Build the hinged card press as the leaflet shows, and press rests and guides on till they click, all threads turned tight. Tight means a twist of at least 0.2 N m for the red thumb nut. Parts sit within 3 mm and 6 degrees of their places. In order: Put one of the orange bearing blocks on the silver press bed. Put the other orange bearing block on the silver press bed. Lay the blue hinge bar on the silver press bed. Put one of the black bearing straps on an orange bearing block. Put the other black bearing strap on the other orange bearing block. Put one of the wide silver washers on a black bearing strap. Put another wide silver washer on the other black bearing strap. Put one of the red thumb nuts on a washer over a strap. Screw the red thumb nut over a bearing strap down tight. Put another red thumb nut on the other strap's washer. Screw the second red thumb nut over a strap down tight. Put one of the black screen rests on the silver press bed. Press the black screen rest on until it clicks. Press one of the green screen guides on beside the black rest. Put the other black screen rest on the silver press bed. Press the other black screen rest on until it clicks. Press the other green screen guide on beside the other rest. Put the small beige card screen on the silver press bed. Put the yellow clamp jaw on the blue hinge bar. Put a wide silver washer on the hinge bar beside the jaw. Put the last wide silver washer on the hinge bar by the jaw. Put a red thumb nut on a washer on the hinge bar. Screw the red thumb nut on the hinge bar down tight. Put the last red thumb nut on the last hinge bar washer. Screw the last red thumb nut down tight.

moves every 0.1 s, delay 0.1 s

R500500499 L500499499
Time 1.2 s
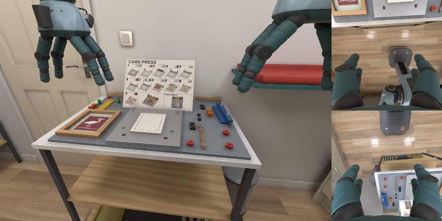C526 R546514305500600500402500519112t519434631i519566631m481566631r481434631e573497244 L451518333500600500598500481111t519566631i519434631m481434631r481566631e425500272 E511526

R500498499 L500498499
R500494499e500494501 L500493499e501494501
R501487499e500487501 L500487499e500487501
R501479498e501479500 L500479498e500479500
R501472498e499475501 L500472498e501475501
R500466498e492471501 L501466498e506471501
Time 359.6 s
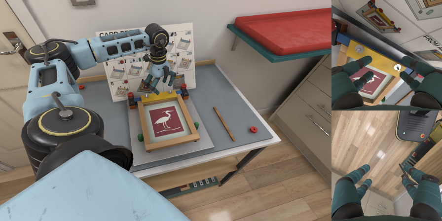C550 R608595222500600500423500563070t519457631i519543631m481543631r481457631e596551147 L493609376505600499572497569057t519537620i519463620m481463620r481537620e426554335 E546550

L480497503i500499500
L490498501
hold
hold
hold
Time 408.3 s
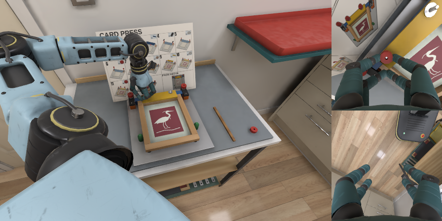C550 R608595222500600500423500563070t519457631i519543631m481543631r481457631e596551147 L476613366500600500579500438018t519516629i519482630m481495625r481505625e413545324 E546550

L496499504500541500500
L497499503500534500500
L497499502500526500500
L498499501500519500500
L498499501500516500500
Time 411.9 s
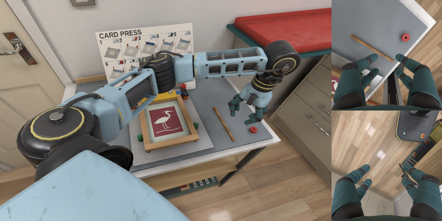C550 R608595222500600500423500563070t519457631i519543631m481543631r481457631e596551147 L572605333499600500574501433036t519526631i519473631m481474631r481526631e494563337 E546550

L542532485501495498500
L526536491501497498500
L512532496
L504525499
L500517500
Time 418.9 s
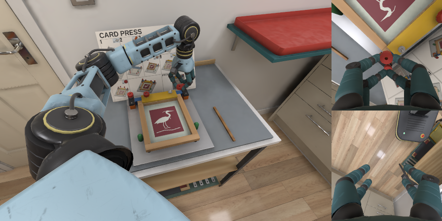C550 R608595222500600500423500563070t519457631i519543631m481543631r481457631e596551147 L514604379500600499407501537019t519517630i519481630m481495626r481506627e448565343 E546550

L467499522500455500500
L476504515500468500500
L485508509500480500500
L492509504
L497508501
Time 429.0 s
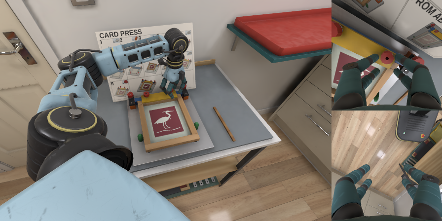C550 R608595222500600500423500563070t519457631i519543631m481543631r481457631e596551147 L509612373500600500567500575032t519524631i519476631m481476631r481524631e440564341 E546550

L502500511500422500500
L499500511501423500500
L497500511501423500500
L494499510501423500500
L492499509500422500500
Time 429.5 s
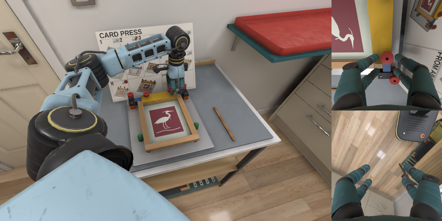C550 R608595222500600500423500563070t519457631i519543631m481543631r481457631e596551147 L510612378500600500468500595032t519524631i519476631m481476631r481524631e443566342 E546550

L489500508500422500500
L488499506500422500500
L487499503500422500500
L488499500500431500500
L492500499500453500500
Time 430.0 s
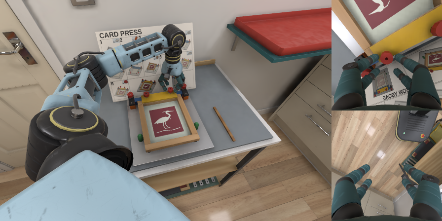C550 R608595222500600500423500563070t519457631i519543631m481543631r481457631e596551147 L506612381500600500400500508032t519524631i519476631m481476631r481524631e441566341 E546550

L496500499500475500500
hold
hold
hold
L499499499
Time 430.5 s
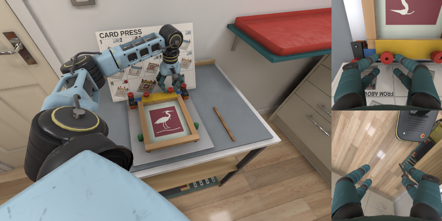C550 R608595222500600500423500563070t519457631i519543631m481543631r481457631e596551147 L504612381500600500403500477032t519524631i519476631m481476631r481524631e440566341 E546550

L499499499500501500500t500494499i500509500m500505500r500491500
L500499499500504500500i500510500
L501499499500511500500t500494500i500504500m500505500r500495500
L503500500500525500500t500501500i500499500m500505500r500496500
L506500499500540500500t500501500m500505500
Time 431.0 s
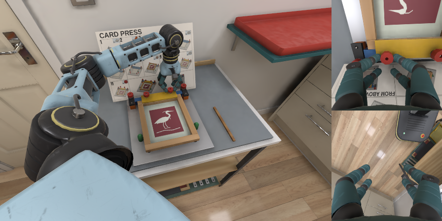C550 R608595222500600500423500563070t519457631i519543631m481543631r481457631e596551147 L505612381500600500401500483023t519519631i519480631m481481631r481516631e440566341 E546550

L509500498500556500500t500497499i500505499m500503499r500497499
L510499496500567500500t500487496i500519494m500515494r500485494
L510499494500574500500t500479492i500530486m500526487r500474486
L509499492500576500500t500476489i500534481m500528483r500472483
L508499490500577499500m500520487r500480486
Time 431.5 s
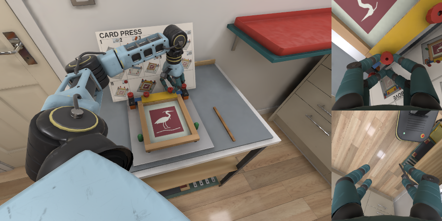C550 R608595222500600500423500563070t519457631i519543631m481543631r481457631e596551147 L508612380500600500419500559019t519518631i519482631m481494627r481505627e443567341 E546550

L506499488500577499500t500477489i500535481m500521487r500479487
L503499487500578500500
L501499487500578500500
L498499487500578500500
L496499487500577500500
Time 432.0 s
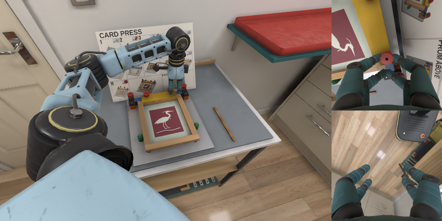C550 R608595222500600500423500563070t519457631i519543631m481543631r481457631e596551147 L510613376500600500511500599018t519517630i519482631m481494627r481504627e443566341 E546550

L493499488500577500500
L491499490500578500500
L489499492500578500500
L488499494500578500500
L487499496500577500500
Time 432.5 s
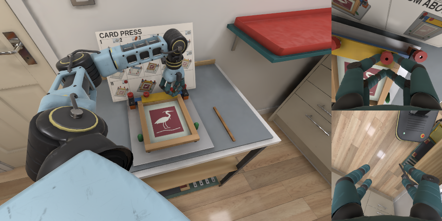C550 R608595222500600500423500563070t519457631i519543631m481543631r481457631e596551147 L507613372500600500596500529018t519517630i519482631m481494627r481504627e437564340 E546550

L487499499500577500500
L487499502500578500500
L488499504500578500500
L489499506500578500500
L491499508500578500500e498495500
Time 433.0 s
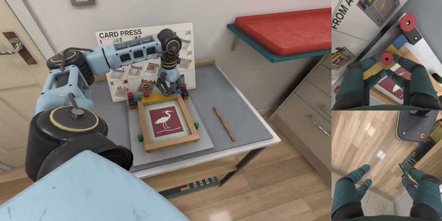C550 R608595222500600500423500563070t519457631i519543631m481543631r481457631e596551147 L503613373500600500579500439018t519517630i519482631m481494627r481504627e434562339 E546550

L493499510500578500500e501496501
L496499511500578500500
L498499511500577500500
L501499511500577500500
L503499511500578500500
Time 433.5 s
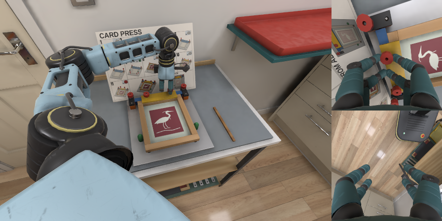C550 R608595222500600500423500563070t519457631i519543631m481543631r481457631e596551147 L501613378500600500476500403018t519517630i519482631m481494627r481504627e435561339 E546550

L505499509500569500500
L504499506500548500500
hold
hold
hold
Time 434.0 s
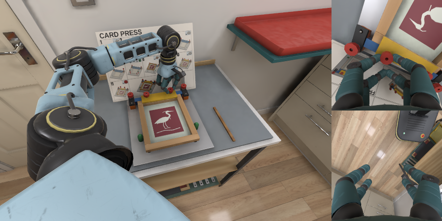C550 R608595222500600500423500563070t519457631i519543631m481543631r481457631e596551147 L502613380500600500424500434018t519517630i519482631m481494627r481504627e437562340 E546550

hold
L499499499
L499499499500499500500t500486495i500523490m500513493r500487493
L499499498500496500500t500498499i500504499m500502499r500498499
L498499498500489500500t500502500i500498500m500498500r500502500
L496499496500475500500t500504500i500496500m500497500r500504500
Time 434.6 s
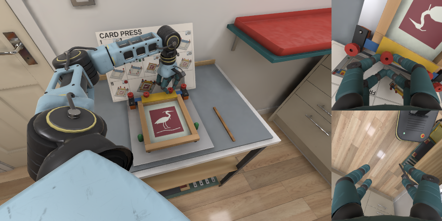C550 R608595222500600500423500563070t519457631i519543631m481543631r481457631e596551147 L502613380500600500425500434021t519518631i519481631m481493627r481505627e437562340 E546550

L495499494500460500500t500506500i500494500m500491501r500510501
L495499491500444500500t500506500m500488502r500513502
L496499489500433500500t500502500i500498500m500488503r500513503
L497499488500426500500m500491502r500509502
L499500487500424500500r500506502
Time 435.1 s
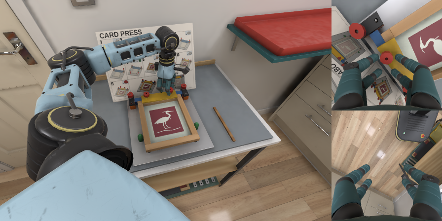C550 R608595222500600500423500563070t519457631i519543631m481543631r481457631e596551147 L501613378500600500479500402033t519525631i519476631m481481630r481519630e435562339 E546550

L502500487500423500500m500497501
L504499488501423500500m500498501
L507499489500422500500
L509499491500422500500r500501500
L510500493500422500500e507502503
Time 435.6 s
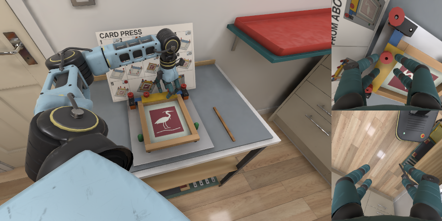C550 R608595222500600500423500563070t519457631i519543631m481543631r481457631e596551147 L502613373500600500574500433032t519524631i519476631m481476631r481523631e434562339 E546550

L511499496500422500500
L512499498500422500500
L512499501500422500500
L511500503500423500500
L510500505500423500500
